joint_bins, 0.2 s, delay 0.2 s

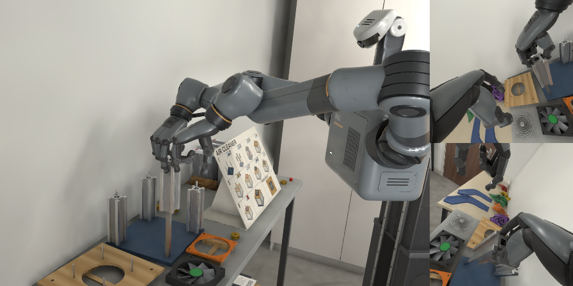R joints 80 60 -70 108 80 -54 22, 610 -37 302, 2 0 -100, 68 73 1, 12, tips 17 25 123, 25 62 124, 6 45 64, -14 43 56. L joints 121 78 -112 128 76 -51 70, 560 119 353, 0 -1 -100, -98 20 0, 31, tips 17 -13 124, 26 -79 125, 6 -43 74, -13 -40 67. Torso joints 751. Base. Camera 614 1025 697, -12 -95 -29, -99 10 6

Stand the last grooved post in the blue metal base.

126 127 127 128 125 130 129 0 128 128 128 128 128 128 128 128 128 128 128 128 128 128 128 128 128 128 128 83 128 128 128 128 128 128 128 128 128 128 128 128 128 128 128 128
